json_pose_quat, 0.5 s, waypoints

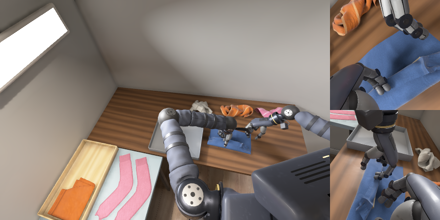R 495 -65 92, -36 11 -93, 29 96 0, 24, tips 15 28 124, 24 66 125, 7 67 125, -10 41 66, -21 39 59. L 462 74 40, -42 5 -91, -90 11 42, 35, tips 15 -22 124, 23 -71 125, 6 -73 125, -10 -41 66, -21 -40 59. Base. Camera -27 213 972, 58 24 -78, 21 -97 -14
{"right": {"position": [0.495, -0.065, 0.092], "rotation": [0.187, -0.142, -0.972, -0.029], "gripper": 0.024, "thumb": [0.015, 0.028, 0.124], "index": [0.024, 0.066, 0.125], "middle": [0.007, 0.067, 0.125], "ring": [-0.010, 0.041, 0.066], "little": [-0.021, 0.039, 0.059]}, "left": {"position": [0.462, 0.074, 0.040], "rotation": [0.142, 0.649, -0.730, -0.161], "gripper": 0.035, "thumb": [0.015, -0.022, 0.124], "index": [0.023, -0.071, 0.125], "middle": [0.006, -0.073, 0.125], "ring": [-0.010, -0.041, 0.066], "little": [-0.021, -0.040, 0.059]}, "base": [0.000, 0.000, 0.000]}

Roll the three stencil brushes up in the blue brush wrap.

{"right": {"position": [0.496, -0.065, 0.091], "rotation": [0.188, -0.143, -0.971, -0.029]}, "left": {"position": [0.469, 0.076, 0.034], "rotation": [0.148, 0.649, -0.728, -0.164], "gripper": 0.054, "thumb": [0.015, -0.017, 0.124], "index": [0.024, -0.089, 0.125], "middle": [0.006, -0.086, 0.126], "little": [-0.021, -0.040, 0.058]}}
